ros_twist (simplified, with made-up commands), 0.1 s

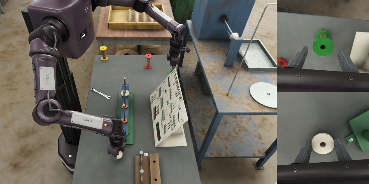R 395 -334 33, 0 -1 -100, 16 99 -1, 50. L 561 323 141, -1 1 -100, 29 -96 -1, 69. Base. Camera 643 -887 1124, -18 68 -72, 96 27 2

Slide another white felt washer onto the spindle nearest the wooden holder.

right_twist: {linear: {x: -0.012, y: 0.020, z: 0.063}, angular: {x: -0.01, y: 0.00, z: 0.46}}
right_gripper: {position: 0.049}
left_twist: {linear: {x: 0.000, y: 0.000, z: 0.000}, angular: {x: 0.00, y: 0.00, z: 0.00}}
left_gripper: {position: 0.069}
cmd_vel: {linear: {x: 0.000, y: 0.000}, angular: {z: 0.00}}
